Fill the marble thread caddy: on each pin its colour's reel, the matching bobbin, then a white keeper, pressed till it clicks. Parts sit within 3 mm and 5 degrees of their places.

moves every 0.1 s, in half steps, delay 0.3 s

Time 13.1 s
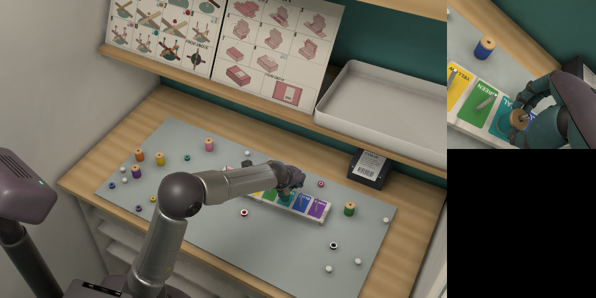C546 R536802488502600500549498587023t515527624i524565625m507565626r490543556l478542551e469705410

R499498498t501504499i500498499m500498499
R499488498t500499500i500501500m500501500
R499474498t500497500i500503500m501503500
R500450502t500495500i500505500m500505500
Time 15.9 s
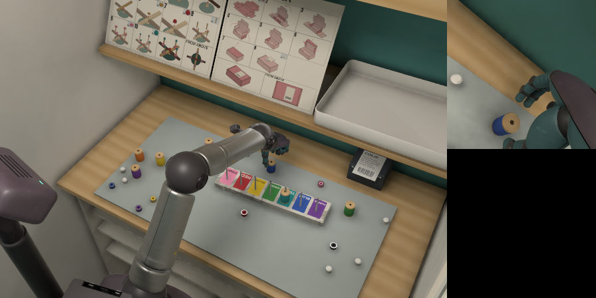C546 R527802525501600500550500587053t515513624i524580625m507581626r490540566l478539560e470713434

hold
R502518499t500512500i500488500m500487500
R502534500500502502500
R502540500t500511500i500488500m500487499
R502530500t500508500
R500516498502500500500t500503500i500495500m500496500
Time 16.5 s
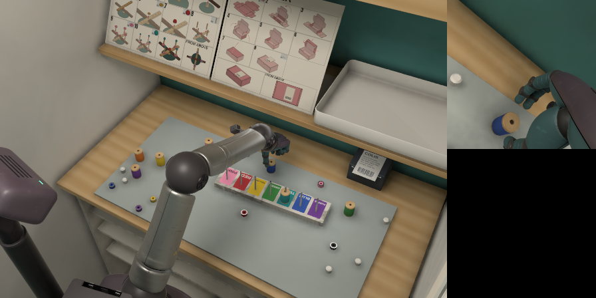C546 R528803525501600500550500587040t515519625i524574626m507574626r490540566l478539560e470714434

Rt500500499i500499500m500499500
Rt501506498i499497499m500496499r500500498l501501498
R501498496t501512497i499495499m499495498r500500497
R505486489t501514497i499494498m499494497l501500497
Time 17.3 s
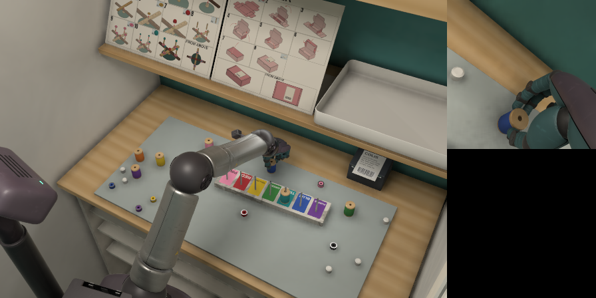C546 R528807525499600500550500586023t515527624i524565625m506565625r490540564l479539557e472715435

R539422413
R543418406i499493498r500501497l500500498
R544420402
R547428396r500501498l500501498
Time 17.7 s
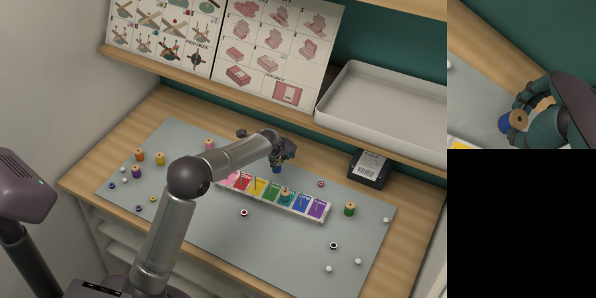C546 R533798515500600500550500586023t515527624i524565625m506564625r490540560l479539554e471711428

R548438395
R547456396
R541474405r500501499l500501499
R531496425
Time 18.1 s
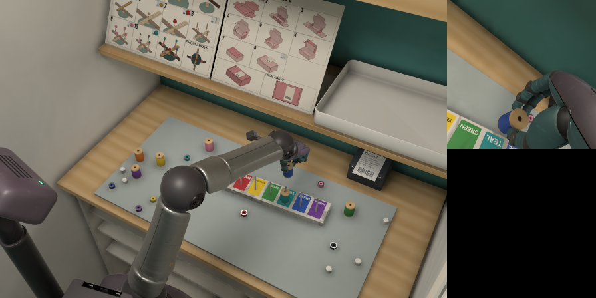C546 R540785500500600500550500586023t515527624i524565625m506564625r490541557l479540552e469706416

R524506446
R512508468r499501499l500501500
hold
hold
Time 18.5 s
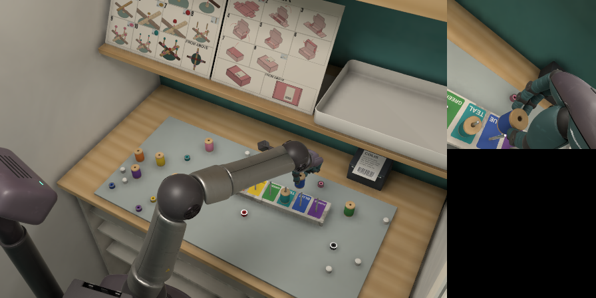C546 R547782485500600500550500586023t515527624i524565625m506564625r490542556l478541551e468704409

R499500498
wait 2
R499506498
R499514498
R499524498
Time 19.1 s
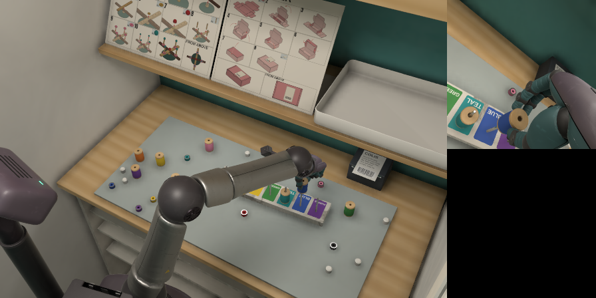C546 R548783483499600500550500586023t515527624i524565625m506564625r489543556l478542551e469704408

R499530498
R499546498
R499562498
R499574498
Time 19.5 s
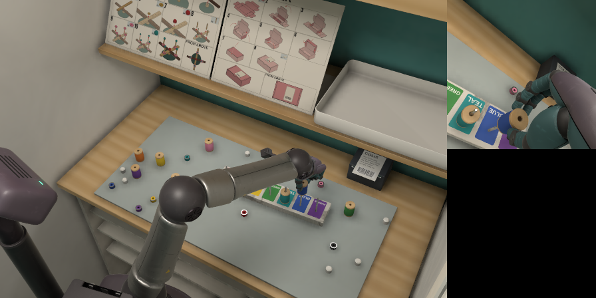C546 R548785482499600500550500586023t515527624i524565625m506564625r489543556l478542551e469705408

R500574498
R500560498
R499542498
R499522498
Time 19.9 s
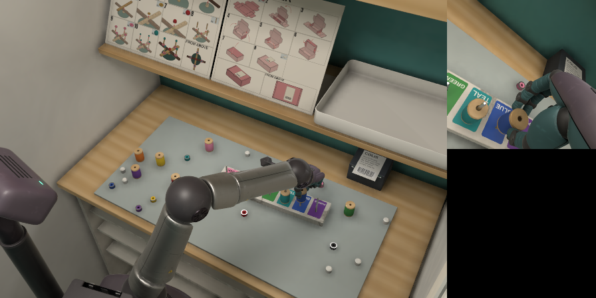C546 R548795482499600500550500586023t515527624i524565625m506564625r489543556l478542551e473706408

R499510498
hold
hold
Rt500510497i499495498m500495498
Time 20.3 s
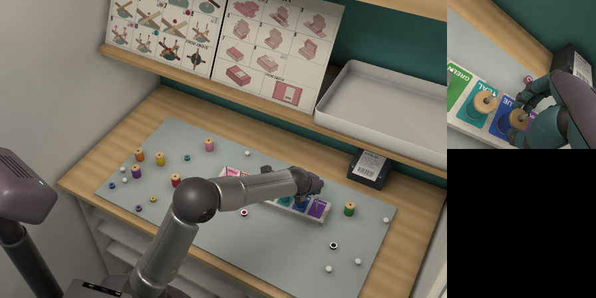C546 R548802482499600500550500586023t515527624i524565625m506564625r489543556l478542551e476708409

R498496500t500503499i500498499m500498499
R498488500t500499500i500501500m500501500
R499476498t500497500i500503500m500503500
R505456497t500496500i500505500m500505500
R516440494500502500500t500486500i500515500m500516500r500500503l501498503
R545438485500506500500t500489500i500513500m500513500r500499504l500499503
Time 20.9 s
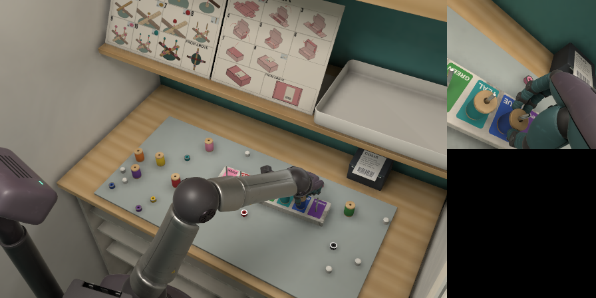C546 R548802482499600500550500586025t515525624i524565625m506565625r489543556l478542551e476708409

R575448472500510500500t500493500r500498507l500499504
R600470464500512500500t500499500r500499504
R613490463500512500500r500500504l501498504
R615512472500512500500r500500502
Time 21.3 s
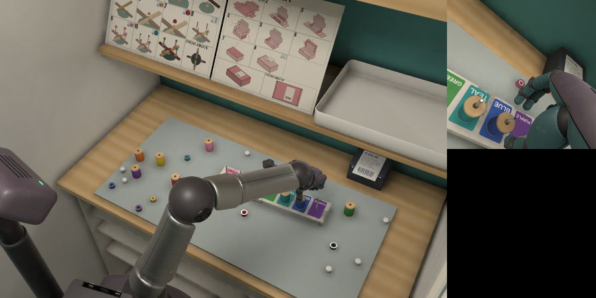C546 R551794482499600500551500586049t515514624i524578625m506578625r490542558l478541553e474707409

R614530484500512500500r500500502l501499503
R600544497500512498500r500500502
R583550507500510498500
R561544511500508498500r500499501
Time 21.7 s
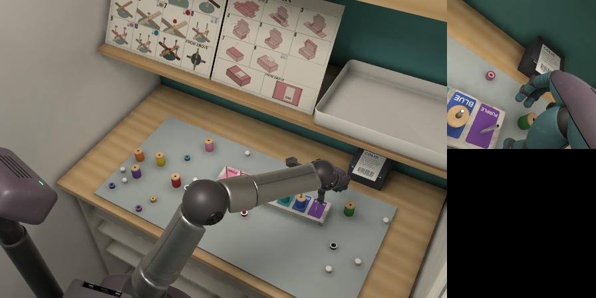C546 R568791477499600500557500582052t515513624i524581625m506580625r490541564l478539558e483712410

R541534510500506498500
R523520506
hold
hold
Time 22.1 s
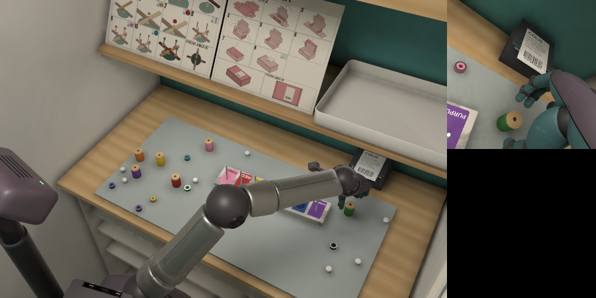C546 R583799477499600500561500579052t515513624i524581625m506580625r490541566l479539559e494721414

hold
hold
hold
hold
R496498501
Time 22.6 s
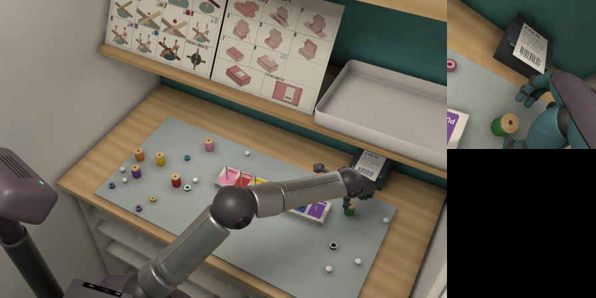C546 R586802478500600500563500578052t515513624i524581625m506580625r490540566l479539559e496724416

hold
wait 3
R497514497t500512500i500488500m500488500
R497530497
R499536496t500511500i500488500m500488500
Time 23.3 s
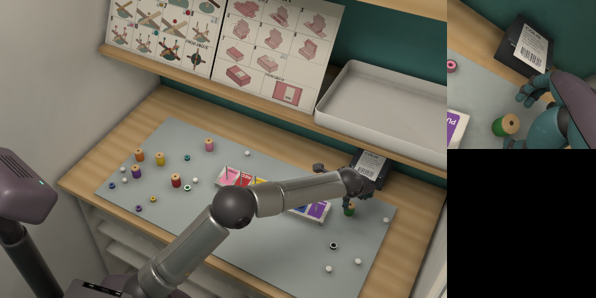C546 R586802478500600500563500578052t515513624i524581625m506580625r490540566l479539559e496724416

R499530498t500508500i500495500m500495500
Rt500503500i500496500m500495500
Rt500499500i499500500m500499500
Rt501504499i499498500m500497499r500500499
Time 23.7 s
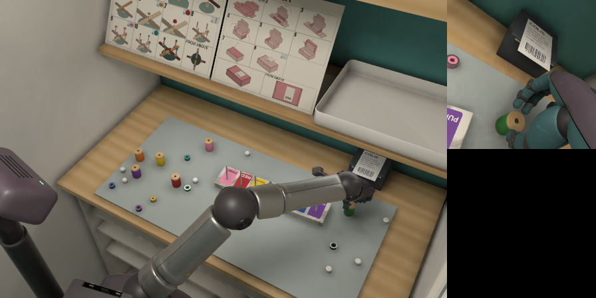C546 R586806478500600500563500578028t515525624i524568625m506568625r490540566l479539559e497725416

Rt501511497i499496499m500496498r500500497l501500498
R492484500t501514496i499494498m500494497
R485466502r500500497l501501497
R469442507500498500500t501513497i499492498m500493498r500500497
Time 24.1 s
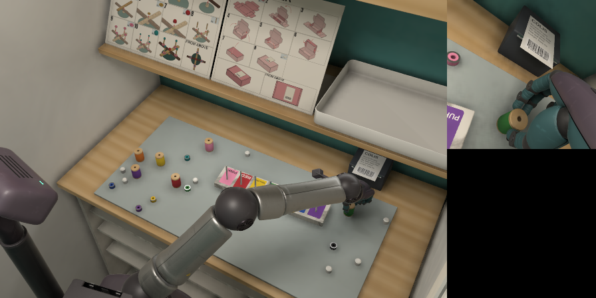C546 R586808478500600500563500578025t515526624i523566625m506566625r490540565l479539559e498725416

R454424511500496500500l501500498
R436414517500494500500r500500497l500500498
R418410520500492500500l500500498
R407412524500492500500
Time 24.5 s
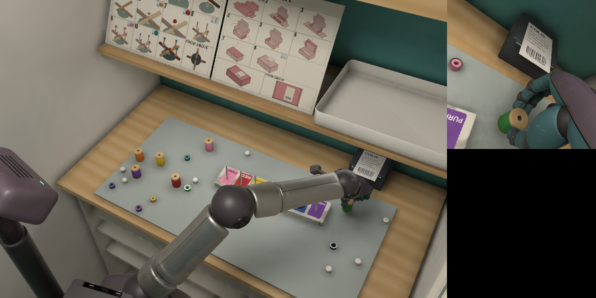C546 R583802479500600500562500578023t515527624i523566625m507565625r490540562l479540556e495723416

R398418526500492500500r500501497l500501498
R392428528500492500500
R385438528500492500500
R381450529500492500500r500501499l500501499
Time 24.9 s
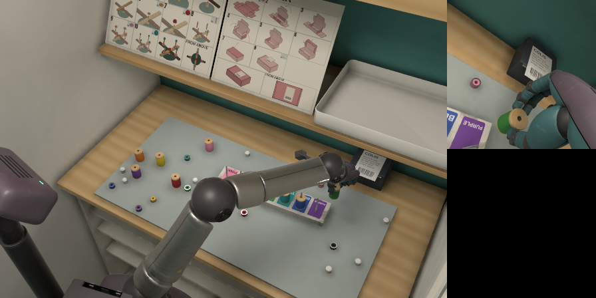C546 R571788482500600500559500581023t515527624i523565625m507565625r490540559l479540554e485715414

R377462530500492502500
R374478532500492502500
R376492532500492502500i499494498r500501499
R387510529500492500500
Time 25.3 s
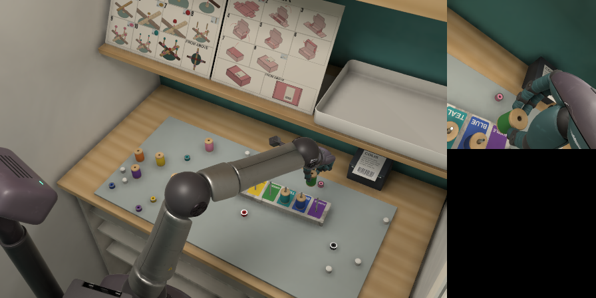C546 R552779487500600500555500583023t515527624i523565625m507565625r490541557l478541552e472707412

R403524523500494500500
R426530516500494500500
R448528511
R469518507
